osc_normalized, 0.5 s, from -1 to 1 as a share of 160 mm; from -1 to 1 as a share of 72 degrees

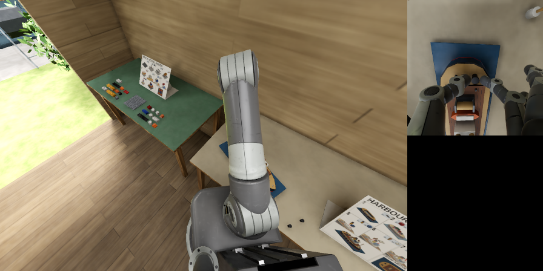R 528 -156 95, 2 -6 -100, 41 -91 7, 17, tips 0 -21 176, 30 102 173, 0 20 179, -30 108 170. Base. Camera 12 148 926, 57 -7 -82, -12 -99 0

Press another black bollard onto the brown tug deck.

[-0.003, 0.001, 0.089, 0.000, 0.000, 0.000, 0.67, 0.000, -0.013, -0.006, 0.000, 0.130, -0.085, 0.000, 0.010, -0.001, 0.000, 0.102, -0.078, 0.000, 0.000, 0.000]
